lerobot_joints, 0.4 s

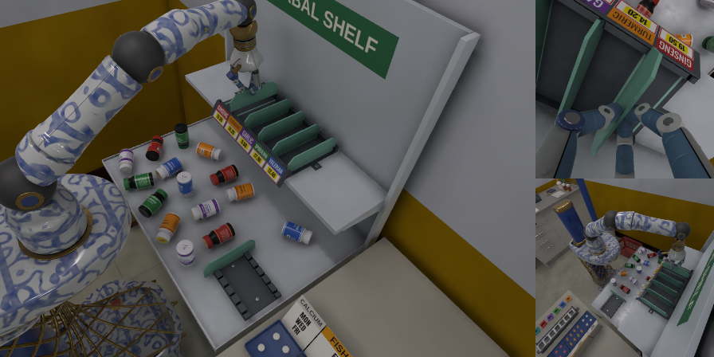R joints 4 50 33 55 -28 74 -67, 677 107 1050, 12 0 -99, 0 100 0, 0, tips 0 -11 146, 5 3 146, -5 3 146. Torso joints 569. Base. Camera 142 -658 1728, 42 50 -76, 81 -59 5
{"j1.pos": 4.5, "j2.pos": 50.4, "j3.pos": 32.8, "j4.pos": 55.0, "j5.pos": -27.7, "j6.pos": 73.9, "j7.pos": -66.9, "grip.pos": 0, "thumb_x.pos": 0.0, "thumb_y.pos": -11.5, "thumb_z.pos": 146.0, "index_x.pos": 5.4, "index_y.pos": 3.1, "index_z.pos": 145.8, "middle_x.pos": -5.4, "middle_y.pos": 3.1, "middle_z.pos": 145.6, "t1.pos": 569.0, "forward.pos": 0.0, "left.pos": 0.0, "turn_left.pos": 0.0}

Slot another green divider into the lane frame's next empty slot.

{"j1.pos": 4.9, "j2.pos": 50.3, "j3.pos": 32.7, "j4.pos": 56.7, "j5.pos": -27.9, "j6.pos": 70.5, "j7.pos": -66.4, "grip.pos": 5, "thumb_x.pos": 0.0, "thumb_y.pos": 3.6, "thumb_z.pos": 137.4, "index_x.pos": -13.6, "index_y.pos": -8.3, "index_z.pos": 131.5, "middle_x.pos": 12.2, "middle_y.pos": -7.2, "middle_z.pos": 131.4, "t1.pos": 569.0, "forward.pos": 0.2, "left.pos": 0.0, "turn_left.pos": 0.0}
